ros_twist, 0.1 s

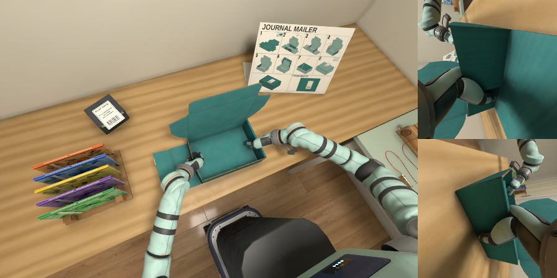R 506 -123 19, 46 2 -89, 3 100 3, 3, tips 12 28 104, 19 44 105, 4 45 105. L 544 143 22, 67 -3 -74, 5 100 1, 1, tips 11 -30 105, 18 -43 105, 2 -44 105. Base. Camera 345 229 774, 30 -22 -93, -41 -91 9

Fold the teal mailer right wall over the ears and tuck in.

right_twist: {linear: {x: 0.000, y: 0.000, z: 0.000}, angular: {x: 0.00, y: 0.00, z: 0.00}}
right_gripper: {position: 0.000}
right_thumb: {thumb_x: 0.000, thumb_y: 0.000, thumb_z: 0.000}
right_index: {index_x: 0.000, index_y: 0.000, index_z: 0.000}
right_middle: {middle_x: 0.000, middle_y: 0.000, middle_z: 0.000}
left_twist: {linear: {x: -0.015, y: 0.005, z: 0.133}, angular: {x: 0.00, y: 0.32, z: 0.01}}
left_gripper: {position: 0.002}
left_thumb: {thumb_x: 0.004, thumb_y: 0.013, thumb_z: 0.001}
left_index: {index_x: 0.000, index_y: -0.012, index_z: -0.003}
left_middle: {middle_x: -0.001, middle_y: -0.010, middle_z: 0.000}
cmd_vel: {linear: {x: 0.000, y: 0.000}, angular: {z: 0.00}}
